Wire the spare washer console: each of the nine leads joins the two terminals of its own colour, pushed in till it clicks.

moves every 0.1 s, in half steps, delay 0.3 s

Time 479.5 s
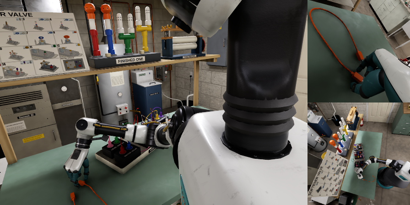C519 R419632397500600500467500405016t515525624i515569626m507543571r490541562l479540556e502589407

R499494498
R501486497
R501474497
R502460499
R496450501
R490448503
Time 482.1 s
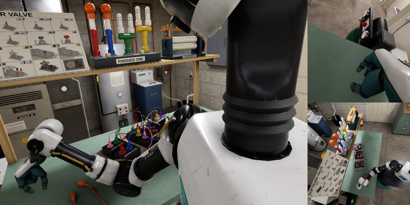C519 R390615372510600499401510490015t515525625i515568626m506543574r490540566l479539560e474609365

R515484489486574515500
R519488494485574517500
R528492504485572519500
R534496508485572519500
R541500516486570521500
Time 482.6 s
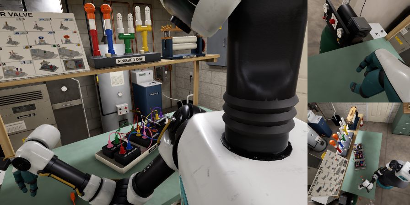C519 R390611366496599488410502544015t515525625i515568626m506543574r490540566l479539560e475613353

R547504521486572523500
R555510529489570525500
R563514534489572526500
R575518543494570527500
R582518547497568530500
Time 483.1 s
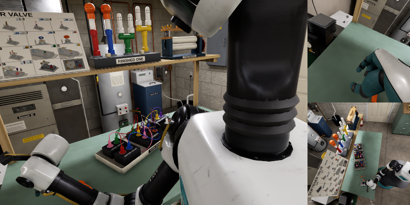C519 R399611370467593486458498591015t515525625i515568626m506543574r490540566l479539560e486621344

R592520553500566534500
R597522555503564535500
R588530552505554530500
R568536541505540523500
R538542528505524515500
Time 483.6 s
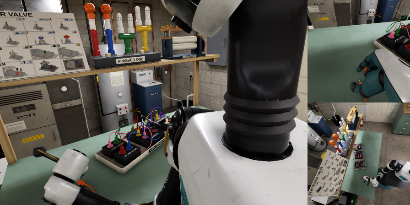C519 R415615381444582506509499600015t515525625i515568626m506543574r490540566l479539560e501627344

R513540515502512508500
R499524504
R497508499
hold
hold
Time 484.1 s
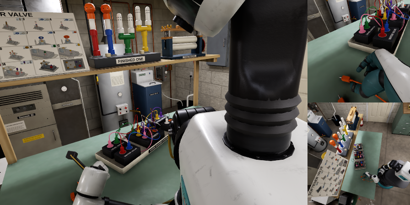C519 R428624391435571528539500592015t515525625i515568626m506543574r490540566l479539560e519629349

hold
R491504505
R480510510
R470516518
R468518519
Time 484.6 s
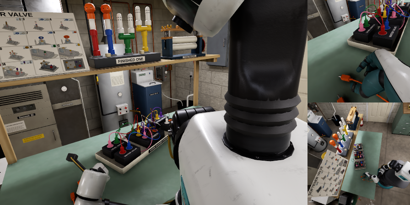C519 R428625392435571528539500592015t515525625i515568626m506543574r490540566l479539560e519629349

R473518515
R480518509
R487516504499500498500
R490512503
R496506501500500500500
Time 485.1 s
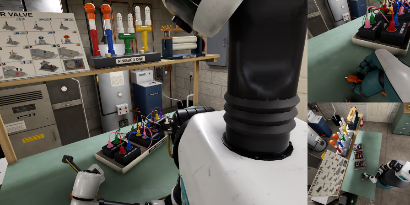C519 R421631396435571528539500592015t515525625i515568626m506543574r490540566l479539560e515629354

hold
hold
Rt499500500
hold
Rt499506500i500494500
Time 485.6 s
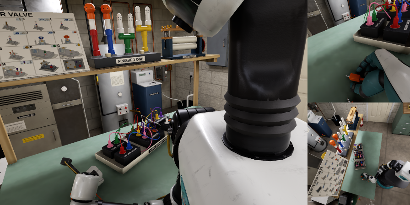C519 R420633397435571528539500592015t516525625i515568626m506543574r490540566l479539560e515628354

hold
Rt499506500i500493500
Rt499506500i500493500
Rt499505500i501493500
Rt499506499i501493499
Rt499504499
R499498498t500509497i501491497m500500499r500500498l500500499
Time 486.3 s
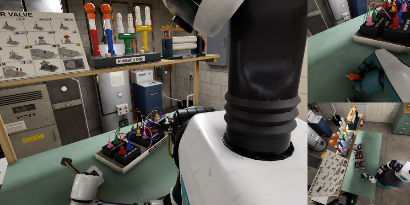C519 R420633397435571528539500592004t516532625i515560626m506543574r490540566l479539560e515628354

Rt500514495i502486495m500500497r500500497l501500497
Rt501516494i503485494
Rt500511496i502489496m500500497r500500497l501501497
Rt500507498i501493498m500500497r500500497
Rm500500497l500500498
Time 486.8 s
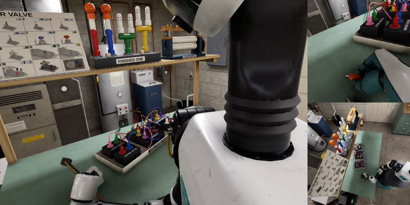C519 R420633397435571528539500592002t516534624i516558626m506543572r490540564l479539558e515628354

Rm500500497r500500497l500500498
Rm500500497l500500498
hold
Rm500501498r500501499l500501499
hold
R499498498
hold
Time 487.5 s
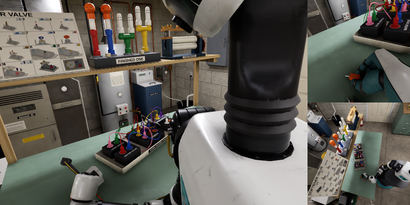C519 R420633397435571528539500592003t516533624i516558626m506544566r490541559l479541553e515628354

hold
R499480496
R498460494
R493430485499500504500
R488410476496502508500
R478388463493500513500
R467376454490494514500
R456374449489484512500
